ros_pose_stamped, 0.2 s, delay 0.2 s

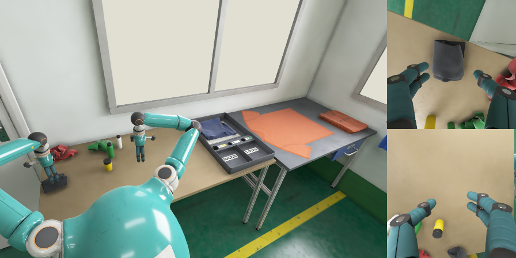R 370 -241 952, -1 0 -100, -89 46 1, 59, tips 0 -39 145, 12 37 147, -12 38 147. L 564 173 886, 11 2 -99, 99 9 11, 86, tips 0 52 146, 12 -51 147, -12 -51 147. Base. Camera -448 132 1727, 62 -56 -55, -63 -77 8
right_pose: {position: {x: 0.3703, y: -0.2411, z: 0.9523}, orientation: {x: 0.518, y: -0.856, z: -0.003, w: 0.002}}
right_gripper: {position: 0.0594}
right_thumb: {thumb_x: 0.0000, thumb_y: -0.0387, thumb_z: 0.1452}
right_index: {index_x: 0.0115, index_y: 0.0375, index_z: 0.1469}
right_middle: {middle_x: -0.0115, middle_y: 0.0381, middle_z: 0.1469}
left_pose: {position: {x: 0.5645, y: 0.1730, z: 0.8859}, orientation: {x: 0.671, y: 0.739, z: 0.042, w: 0.033}}
left_gripper: {position: 0.0861}
left_thumb: {thumb_x: 0.0000, thumb_y: 0.0523, thumb_z: 0.1458}
left_index: {index_x: 0.0115, index_y: -0.0510, index_z: 0.1469}
left_middle: {middle_x: -0.0115, middle_y: -0.0509, middle_z: 0.1470}
base: {forward: 0.0000, left: 0.0000, turn_left: 0.000}

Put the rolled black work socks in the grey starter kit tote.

right_pose: {position: {x: 0.3704, y: -0.2412, z: 0.9522}, orientation: {x: 0.517, y: -0.856, z: -0.003, w: 0.002}}
right_gripper: {position: 0.0600}
right_thumb: {thumb_x: 0.0000, thumb_y: -0.0390, thumb_z: 0.1453}
right_index: {index_x: 0.0115, index_y: 0.0378, index_z: 0.1469}
right_middle: {middle_x: -0.0115, middle_y: 0.0384, middle_z: 0.1469}
left_pose: {position: {x: 0.5600, y: 0.1728, z: 0.8687}, orientation: {x: 0.671, y: 0.738, z: 0.055, w: 0.045}}
left_gripper: {position: 0.0973}
left_thumb: {thumb_x: 0.0000, thumb_y: 0.0592, thumb_z: 0.1458}
left_index: {index_x: 0.0115, index_y: -0.0579, index_z: 0.1470}
left_middle: {middle_x: -0.0115, middle_y: -0.0578, middle_z: 0.1470}
base: {forward: 0.0001, left: 0.0000, turn_left: 0.000}
